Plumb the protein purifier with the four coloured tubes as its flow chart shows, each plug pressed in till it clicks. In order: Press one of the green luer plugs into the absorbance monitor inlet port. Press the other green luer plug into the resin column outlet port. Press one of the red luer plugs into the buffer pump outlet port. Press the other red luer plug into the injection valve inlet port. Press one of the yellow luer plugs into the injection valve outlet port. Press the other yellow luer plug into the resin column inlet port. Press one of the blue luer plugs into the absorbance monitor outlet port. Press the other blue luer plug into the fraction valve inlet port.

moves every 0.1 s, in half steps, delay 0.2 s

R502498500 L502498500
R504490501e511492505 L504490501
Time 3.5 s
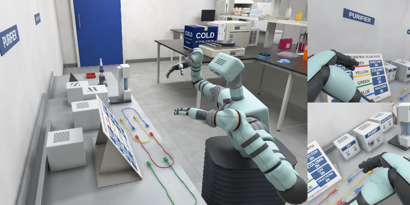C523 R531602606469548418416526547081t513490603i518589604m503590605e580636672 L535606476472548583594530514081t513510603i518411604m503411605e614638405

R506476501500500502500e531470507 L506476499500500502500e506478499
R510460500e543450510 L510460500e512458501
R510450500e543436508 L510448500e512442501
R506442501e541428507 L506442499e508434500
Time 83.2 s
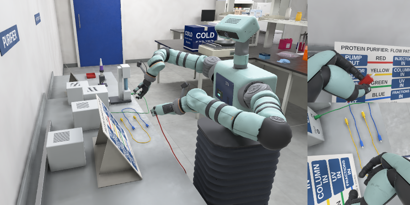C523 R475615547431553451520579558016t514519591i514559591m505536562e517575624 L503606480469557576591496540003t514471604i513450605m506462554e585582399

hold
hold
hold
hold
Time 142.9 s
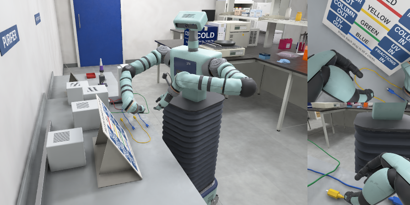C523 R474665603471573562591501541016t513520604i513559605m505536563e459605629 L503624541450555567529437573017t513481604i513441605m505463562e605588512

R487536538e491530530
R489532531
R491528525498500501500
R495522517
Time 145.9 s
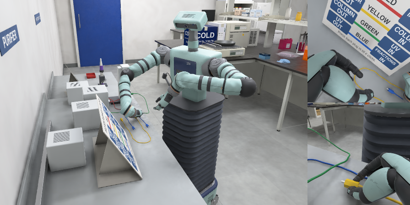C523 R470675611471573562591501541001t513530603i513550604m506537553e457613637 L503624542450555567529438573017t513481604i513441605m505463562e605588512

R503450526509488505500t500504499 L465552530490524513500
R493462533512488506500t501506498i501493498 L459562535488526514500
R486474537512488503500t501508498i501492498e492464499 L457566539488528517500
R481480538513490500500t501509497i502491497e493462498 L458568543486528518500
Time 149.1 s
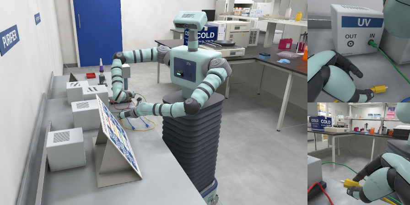C523 R458659651486568572587474542002t513529604i514551605m506537554e442590662 L451669596478563574595496532017t513481604i513441605m505463562e549625539

L490522523498508501500
L496520518
L503516513
L505506506
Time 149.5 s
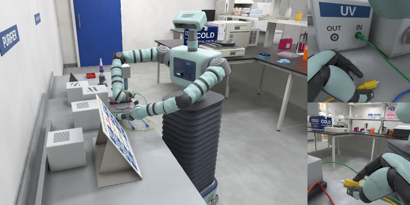C523 R457659651486568572587474542002t513529604i514551605m506537554e442590662 L448677602485564576597497523017t513481604i513441605m505463562e539620547

L504498502500500500500
L504498502t499498500i499502500
Lt499496500i499505500
hold
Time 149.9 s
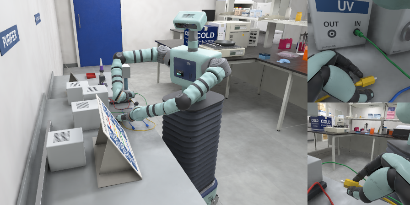C523 R458659651486568572587474542002t513529604i514551605m506537554e442590662 L447678603484564576597497523016t513481604i513441605m505463562e539621548

Lt500496500i500505500
Lt500497501i500506500
Lt500497501i500506500
Lt500496500i500507499
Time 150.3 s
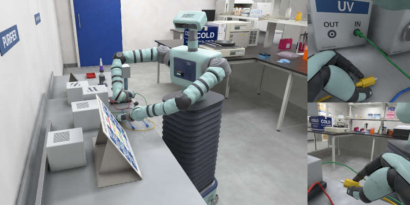C523 R458659651486568572587474542002t513529604i514551605m506537554e442590662 L447678603484564576597497523010t513476604i513445606m505463562e539621548

Lt500494500i500507500
Lt500494500i501507500
Lt500497499i500503499
Lt500492497i501508496m500501499
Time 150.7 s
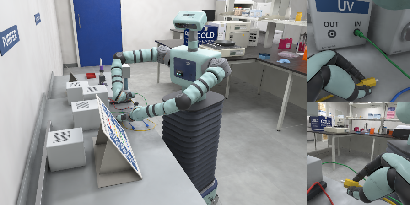C523 R458659651486568572587474542002t513529604i514551605m506537554e442590662 L447678603484564576597497523004t513473605i513451607m505463562e539621548

Lt501486495i502513494m500500497
Lt501485494i502515493
Lt501484494i503515494m500500497
Rt501504499i500494498 Lm500500497
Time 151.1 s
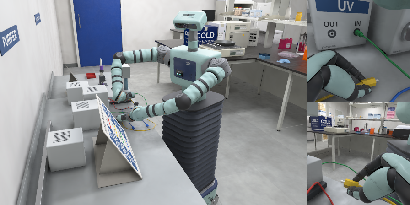C523 R458659651486568572587474542002t513529604i514551605m506537554e442590662 L447678603484564576597497523002t513472605i513452605m505463560e539621548

Lt501485495
hold
Lt501488496i501513495m500500498
L506494501i500512495m500500498
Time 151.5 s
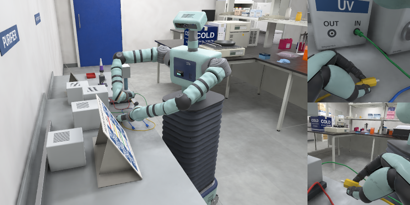C523 R458659651486568572587474542002t513529604i513550605m506537554e442590662 L448678603485564576597497523002t513472604i515452605m505463557e539621548

L508478491t501487496i500514495m500500498
R504496499497498500500 L510458480502500499500t501491498i500509497m500500498e505470471
R507488489493492498500 L517440466506502495500t501493499i501507498e516470459
R510480480488488497500 L528430458513504490500t501493498e530476451
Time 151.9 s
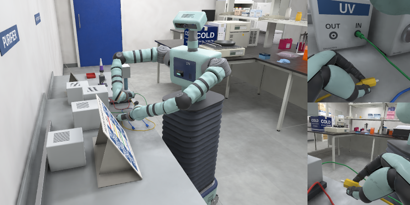C523 R458659651486569571587474542003t514529604i513550605m506537554e442590662 L448674600485563576597496523002t513472604i513452606m505463555e540618544

R514474469483482495500 L537428456519504488500t501491497i501509497
R519472462479476493500 L542432457522504486500t501489496i501510496m500499499
R525474457475476491500 L545438460522504486500t502488496i502512495
R531478455474478490500t501506498i501494498 L546444464520502487500t501487496i502513495
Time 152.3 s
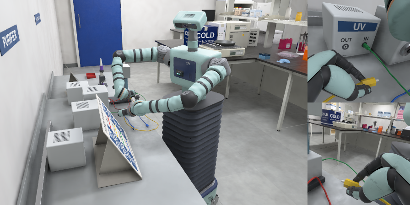C523 R460655644479577560579477557003t514529604i513550605m506537554e442586660 L455659591492555583597485520003t513472604i513452606m505463554e547613533

R535482454474478490500t500507497i501492497 L545452467517500489500t502485495i503514494
R540482454473478491500t501509497i502491497m500500499 L548458470517500492500i503515494
R543484451473478491500t501510496i502490496 L547464473513500495500
R544486453473480491500t501512496i502489496 L549468475512498496500
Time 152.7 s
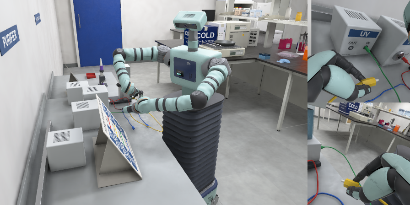C523 R467652633476589539566486574002t514529604i513550605m506537554e443583657 L464649583496544590595475517003t513472604i515452605m505462553e557610525

R545484454471482489500t501513496i502487495 L547470476510496497500
R544482455471482489500 L547474479509496498500
R541480458471482489500 L544476478507496499500
R539478459470482488500 L544476478507496499500
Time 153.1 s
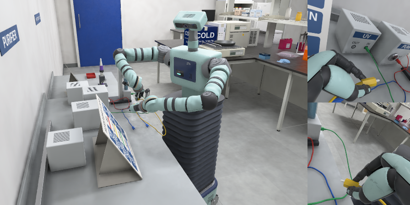C523 R476649621479597515553498585002t514529604i514550605m506537553e444583653 L474643578494538592594471518003t513472604i515452605m505462553e569608519

R535476460472482487500e502506493 L544476478506496501500
R532474463473482488500 L541476478506494501500
R530470467470482488500 L538476478506494501500
R524466469470484488500 L540476476506496501500
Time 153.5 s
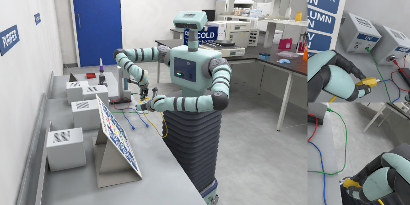C523 R484644611487599491541513590002t514529604i514550605m506537553e444583651 L483638572489533594593471521003t513472604i515452605m505462553e580606515

R519464472470484488500 L540476476504496499500
R516462475470482488500 L538476478504496499500t504485495
R510462477471482489500t501511496i502489496 L538474478504496499500
R507460479471482489500t501510497i501490497 L538474478503498498500
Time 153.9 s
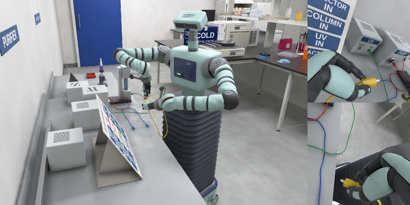C523 R489636604499595468531531590002t514529604i514550605m506537553e444582654 L492633566485530594592470524003t513472604i515452605m505462553e591604513

R505458481471480489500t501508497i501492497 L538474478503498495500
R502458483471480489500t500504499i500495499 L540474476503498495500
R499458486471480492500i500495498 L542472480503498495500e543472500
R496458488471480492500t500505499 L541474481502498493500
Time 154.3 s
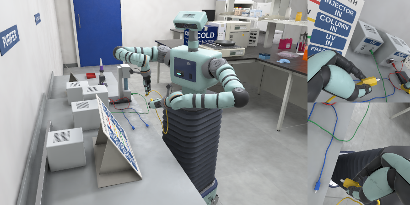C523 R491627598512585449521548585002t514529604i514550605m506537553e442580659 L501628561484528595591466526003t514472604i515452605m505462553e601600512

R494458489471480492500t500506498m500500501 L542474482501500492500
R490460490471480495500 L543472484500500490500
R488460491472480497500 L543472487500500490500
R488458494472478499500 L544472488499500488500
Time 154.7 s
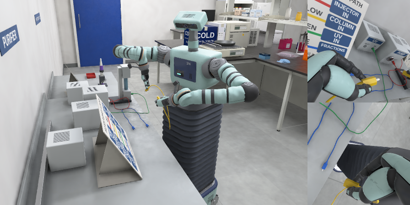C523 R489618595525571434511565575002t513529604i513550605m506537554e441578666 L510622556484529594588461527003t515472604i515452605m505462553e611592513

R486458495471478502500 L543472490499498486500
R485458497471478502500 L541470491499498486500
R484456500472478504500 L539468492496498485500
R483456501472478507500 L538468496496498485500
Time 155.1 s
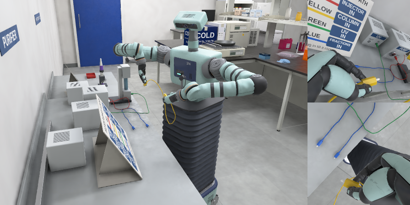C523 R487609593537556426499580560002t513529604i513550605m506537554e441577674 L519617553485531594583452529003t515472604i515452605m505462553e619583515

R480454503472478509500 L534468498495498484500
R478452504473480511500 L532466498492498483500
R478452504473480511500 L532464498492496483500
R478450504474480513500 L530464499492496483500t502487496i500512495
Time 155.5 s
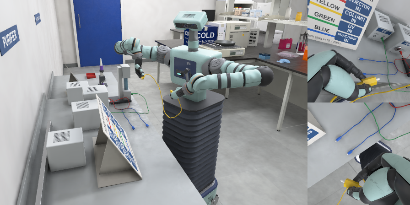C523 R482598592546543422485590541002t513529604i513550605m506537554e442575683 L527610552487537592576444533003t515472604i515452605m505462553e625574519

R478452504477484513500 L524466502493496485500t502485495i500514494
R479458506479486512500 L521470501495498487500t502487496i500512495
R484464505482488509500 L517474502496498488500t501491498i501507498
R488470504485490507500 L513480500495498491500t501493498i501506498
